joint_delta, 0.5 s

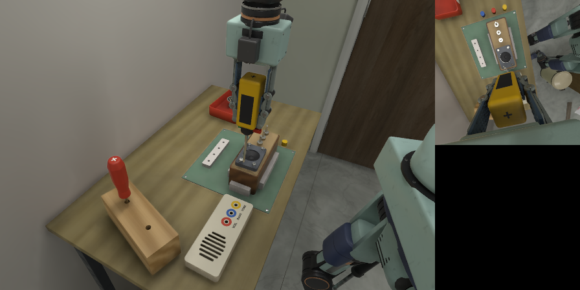R joints -25 10 -46 126 10 48 -102, 371 -108 227, -1 0 -100, -97 26 1, 41. Torso joints 437. Camera 345 359 525, 15 -76 -64, -98 -21 2

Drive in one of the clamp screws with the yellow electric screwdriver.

R508509504500509493489487
